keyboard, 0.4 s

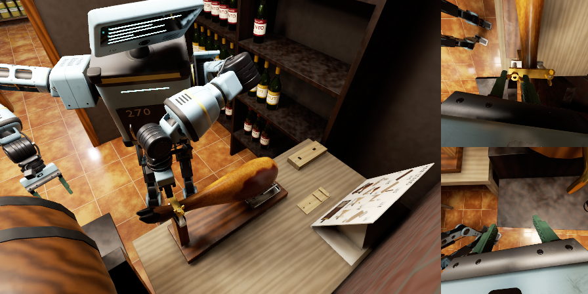R -594 767 503, 39 85 -35, -66 -1 -75, 75. L -159 626 446, 1 100 1, 36 0 -93, 32. Base. Camera 942, 1 70 71, 100 -1 0

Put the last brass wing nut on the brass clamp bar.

L> a1 f8 w1 x32
